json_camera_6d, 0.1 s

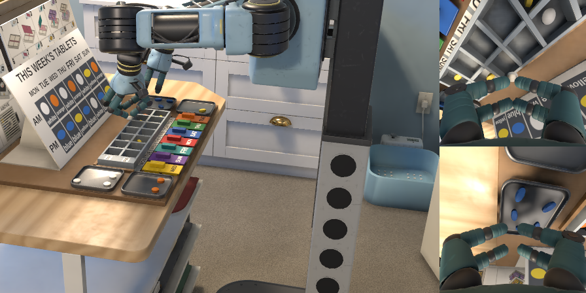R -199 -156 1861, -30 86 42, -3 43 -90, 12, tips 19 -14 110, 19 14 109, -19 14 109, -19 -14 109. L -246 -80 1680, -15 81 56, -83 21 -52, 5, tips 19 10 110, 19 -11 110, -19 -7 109, -19 8 108. Base. Camera 1492, 3 -90 -43
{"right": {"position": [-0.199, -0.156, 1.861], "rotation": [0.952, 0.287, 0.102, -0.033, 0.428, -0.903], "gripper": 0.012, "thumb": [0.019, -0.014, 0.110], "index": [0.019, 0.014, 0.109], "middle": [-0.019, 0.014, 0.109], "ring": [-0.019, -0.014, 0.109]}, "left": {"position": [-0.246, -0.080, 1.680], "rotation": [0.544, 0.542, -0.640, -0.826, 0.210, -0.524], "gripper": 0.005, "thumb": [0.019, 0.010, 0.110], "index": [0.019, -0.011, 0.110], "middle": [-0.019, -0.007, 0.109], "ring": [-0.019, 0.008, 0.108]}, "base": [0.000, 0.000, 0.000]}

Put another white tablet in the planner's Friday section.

{"right": {"position": [-0.200, -0.156, 1.861], "rotation": [0.953, 0.287, 0.103, -0.032, 0.429, -0.903], "gripper": 0.012, "thumb": [0.019, -0.014, 0.110], "index": [0.019, 0.014, 0.109], "middle": [-0.019, 0.014, 0.109], "ring": [-0.019, -0.014, 0.108]}, "left": {"position": [-0.230, -0.076, 1.686], "rotation": [0.539, 0.538, -0.648, -0.831, 0.212, -0.515], "gripper": 0.000, "thumb": [0.019, 0.008, 0.109], "index": [0.019, -0.009, 0.108], "middle": [-0.019, -0.007, 0.108], "ring": [-0.019, 0.007, 0.109]}, "base": [0.000, 0.000, 0.000]}
